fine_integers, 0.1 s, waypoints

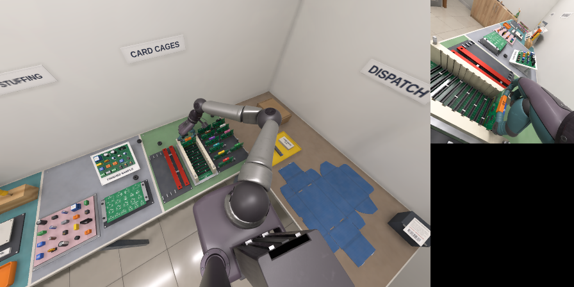R 542 112 98, -3 1 -100, -15 99 1, 22, tips 17 21 107, 17 71 108, 6 45 62, -10 42 56, -22 42 51. Base. Camera 9 129 824, 52 -19 -84, -34 -94 0
54172,11195,9815,2363,-31068,-149,2206,1676,2113,10658,1669,7143,10757,622,4495,6228,-986,4216,5602,-2181,4181,5051,0,0,0

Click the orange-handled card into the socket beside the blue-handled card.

54167,11232,6598,2363,-31138,-190,718,1731,2859,10430,1775,6354,10526,622,4497,6219,-996,4234,5583,-2145,4184,5044,15,12,0
